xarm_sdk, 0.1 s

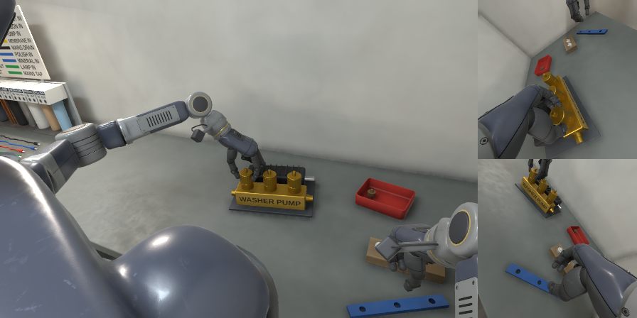R 447 -338 96, 0 0 -100, 84 54 0, 27, tips 15 26 124, 24 68 126, 6 68 125, -10 40 67, -21 39 60. L 597 92 102, 0 0 -100, -34 94 0, 31, tips 15 -24 124, 23 -70 125, 6 -70 125, -10 -42 56, -22 -41 51. Base. Camera -1 -333 594, 69 51 -51, 54 -84 -11
right.set_servo_cartesian([447.2, -338.3, 96.1, -180.0, 0.0, 122.8])
right.set_gripper_position(238)
right.move_thumb(15.1, 26.0, 124.3)
right.move_index(23.5, 68.0, 125.7)
right.move_middle(6.2, 67.9, 125.3)
right.move_ring(-9.7, 40.3, 66.5)
right.move_little(-21.3, 39.0, 59.6)
left.set_servo_cartesian([597.3, 91.9, 102.4, 180.0, -0.1, -159.9])
left.set_gripper_position(276)
left.move_thumb(15.1, -23.9, 124.0)
left.move_index(23.3, -70.0, 125.0)
left.move_middle(5.6, -70.1, 125.0)
left.move_ring(-10.2, -41.8, 56.4)
left.move_little(-21.6, -41.1, 51.4)
base.move(0.0, 0.0, 0.0)

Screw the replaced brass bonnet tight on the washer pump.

right.set_servo_cartesian([446.8, -338.8, 96.0, -180.0, 0.0, 122.8])
right.set_gripper_position(234)
right.move_thumb(14.8, 26.2, 124.7)
right.move_index(23.5, 67.9, 125.7)
right.move_middle(6.1, 67.5, 125.5)
right.move_ring(-9.8, 40.3, 66.8)
right.move_little(-20.7, 39.0, 59.2)
left.set_servo_cartesian([596.5, 91.1, 101.7, 179.9, -0.1, -183.9])
left.set_gripper_position(143)
left.move_thumb(17.0, -39.0, 121.1)
left.move_index(22.5, -63.0, 124.1)
left.move_middle(5.9, -63.7, 123.2)
left.move_ring(-10.6, -42.0, 56.1)
left.move_little(-21.4, -41.6, 50.9)
base.move(0.1, 0.1, 0.0)
